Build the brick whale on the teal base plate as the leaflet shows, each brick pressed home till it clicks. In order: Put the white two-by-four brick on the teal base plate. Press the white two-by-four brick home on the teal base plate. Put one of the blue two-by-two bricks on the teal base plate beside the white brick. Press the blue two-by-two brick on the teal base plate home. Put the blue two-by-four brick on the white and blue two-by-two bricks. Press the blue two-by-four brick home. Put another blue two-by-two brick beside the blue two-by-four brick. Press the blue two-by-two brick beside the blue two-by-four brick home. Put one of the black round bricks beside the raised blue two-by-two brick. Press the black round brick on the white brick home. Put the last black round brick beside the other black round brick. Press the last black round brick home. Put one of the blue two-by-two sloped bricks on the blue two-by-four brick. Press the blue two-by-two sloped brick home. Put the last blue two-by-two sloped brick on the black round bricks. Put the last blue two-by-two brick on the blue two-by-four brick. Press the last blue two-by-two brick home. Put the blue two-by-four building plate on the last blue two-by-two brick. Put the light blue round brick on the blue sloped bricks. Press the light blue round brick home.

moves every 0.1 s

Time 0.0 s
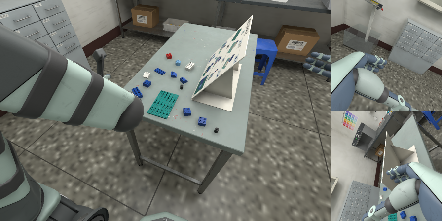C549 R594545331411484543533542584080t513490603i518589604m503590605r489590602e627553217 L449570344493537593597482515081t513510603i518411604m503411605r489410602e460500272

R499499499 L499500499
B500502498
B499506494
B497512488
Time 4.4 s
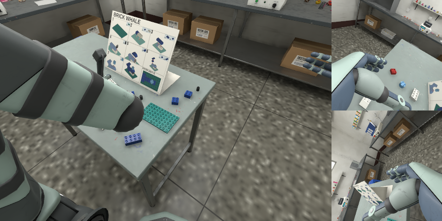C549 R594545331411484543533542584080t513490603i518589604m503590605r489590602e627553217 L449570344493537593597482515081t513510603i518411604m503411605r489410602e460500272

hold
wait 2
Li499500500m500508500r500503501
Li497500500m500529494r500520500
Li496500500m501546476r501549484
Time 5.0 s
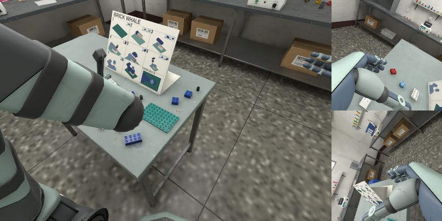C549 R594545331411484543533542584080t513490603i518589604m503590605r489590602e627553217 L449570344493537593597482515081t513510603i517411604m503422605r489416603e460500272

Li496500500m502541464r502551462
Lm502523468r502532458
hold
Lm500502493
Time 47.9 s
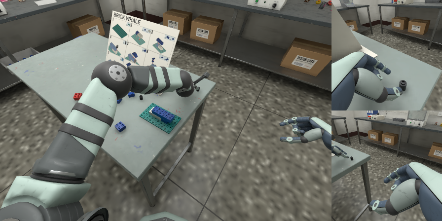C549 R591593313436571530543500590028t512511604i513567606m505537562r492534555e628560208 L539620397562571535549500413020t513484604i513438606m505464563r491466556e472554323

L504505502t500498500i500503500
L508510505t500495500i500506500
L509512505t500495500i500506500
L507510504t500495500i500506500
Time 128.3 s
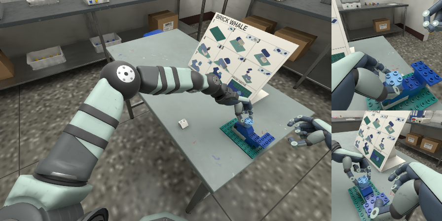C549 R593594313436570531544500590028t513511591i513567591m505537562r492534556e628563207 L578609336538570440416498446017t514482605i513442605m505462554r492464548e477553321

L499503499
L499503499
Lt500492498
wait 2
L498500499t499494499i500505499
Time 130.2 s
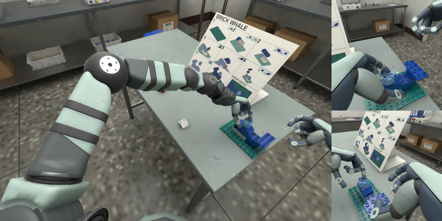C549 R593594313436570531544500590028t513511591i513567591m505537562r492534556e628563207 L573605332538570440416498446028t513489605i513433605m505464561r492466554e470548321

hold
hold
L498503500
L498506500
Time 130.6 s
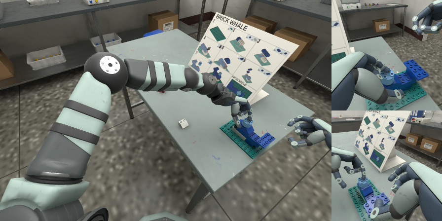C549 R593594313436570531544500590028t513511591i513567591m505537562r492534556e628563207 L573605332538570440416498446028t513489605i513433605m505464562r492466555e470548321

L498508500
L497509499
L497511498
L497512498
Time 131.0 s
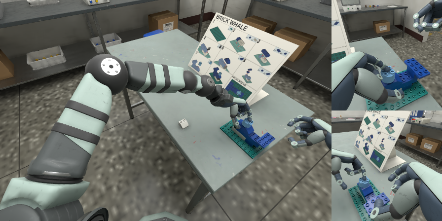C549 R593594313436570531544500590028t513511591i513567591m505537562r492534556e628563207 L573607333539570440416500446029t513489605i515432605m505464562r492466555e470550322

hold
L497511498
hold
Li496501500
hold
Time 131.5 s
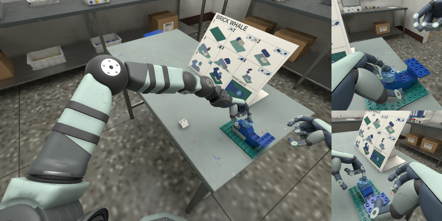C549 R593594313436570531544500590028t513511591i513567591m505537562r492534556e629563208 L573607333540570441416501446028t513489605i516432605m505464562r492466555e470550323

L496511498i495501500
L494511498
hold
L496511498i495502500
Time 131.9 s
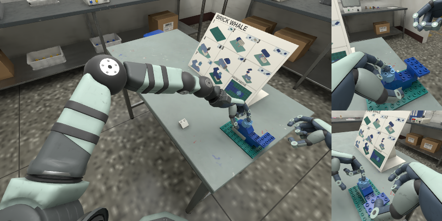C549 R593594313436570531544500590028t513511591i513567591m505537562r492534556e628563208 L572608333540570441416502446029t513489605i515431606m505464562r492466555e469550323

Li494502500
Li494503500
L497509498t500503500i493500500
L500501499t500506500i492496499
L501491501t500509500i492491499
L493480504t500511500i492486498
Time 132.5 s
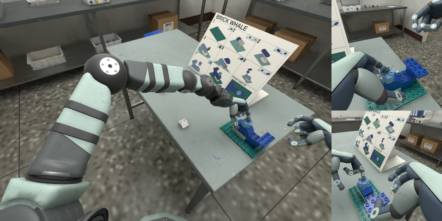C549 R593594313436570531544500590028t513511591i513567591m505537562r492534556e628563208 L573606333538570440416499446035t513494605i510429606m505464562r492466555e470549322

L481470507t500510500i494484497
L466467510t500507500i501493499
L456470514i503500501
L451472517
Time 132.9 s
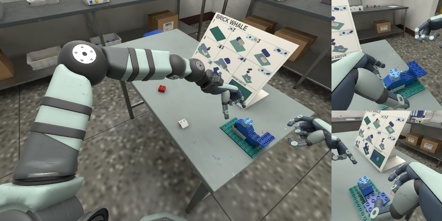C549 R593594313436570531544500590028t513511591i513567591m505537562r492534556e628563207 L563595336538571440416499446052t513504605i509414604m505464562r492466555e458541320

L453474517i503502501
L463479513
L474485508
L486493504
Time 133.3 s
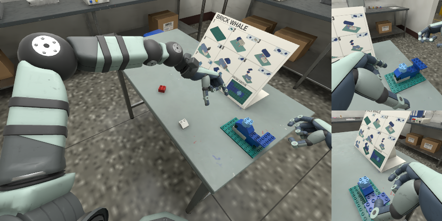C549 R593594313436570531544500590028t513511591i513567591m505537562r492534556e628563207 L545585343538571440416498445052t513505605i513417606m505464562r492466555e447537318

hold
hold
hold
L499499499
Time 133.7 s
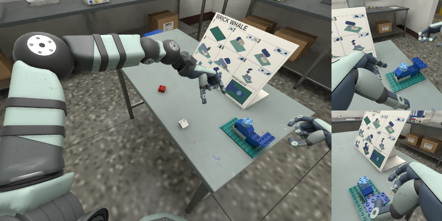C549 R593594313436570531544500590028t513511591i513567591m505537562r492534556e628563207 L544585343537571440416498446052t513505605i513417606m505464562r492466555e446537317

hold
hold
hold
hold
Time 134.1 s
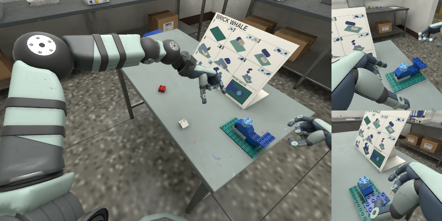C549 R593594313436570531544500590028t513511591i513567591m505537562r492534556e628563207 L544584343537571440416498446052t513505605i513417606m505464562r492466555e446537317

hold
hold
hold
hold
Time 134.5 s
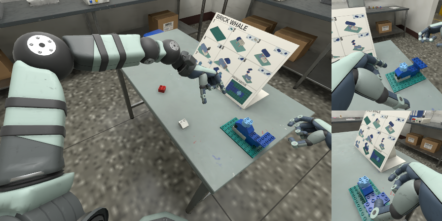C549 R593594313436570531544500590028t513511591i513567591m505537562r492534556e628563207 L544584343537571440416498446052t513505605i513417606m505464562r492466555e446537317

done
